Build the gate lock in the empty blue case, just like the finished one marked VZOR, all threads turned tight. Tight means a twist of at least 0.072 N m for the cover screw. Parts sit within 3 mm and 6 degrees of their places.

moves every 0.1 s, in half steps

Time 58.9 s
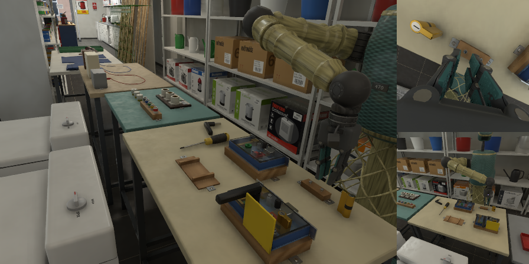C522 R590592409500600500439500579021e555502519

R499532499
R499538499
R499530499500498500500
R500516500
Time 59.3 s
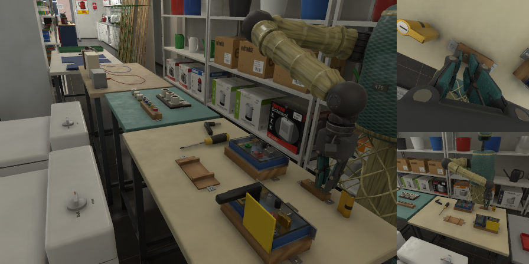C522 R590599409500600500438500579015e555506518

hold
hold
R500500500500500500486
hold
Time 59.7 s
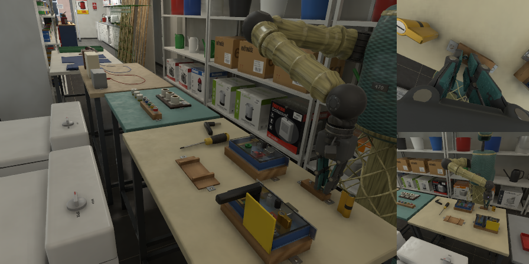C522 R590600409500600500438500579014e555506518

hold
hold
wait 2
R499484501e499500504
R497464506500494500500
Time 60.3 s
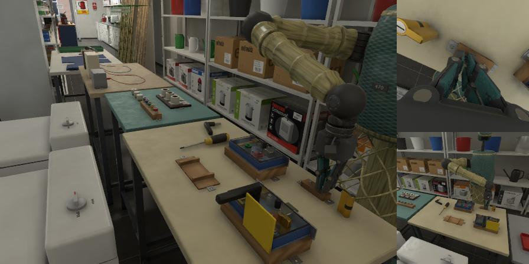C522 R590599409500600500438500579008e555506519

R489436517500478500500
R477414531500460500500
R465420547500438500500
R453440558501422499500
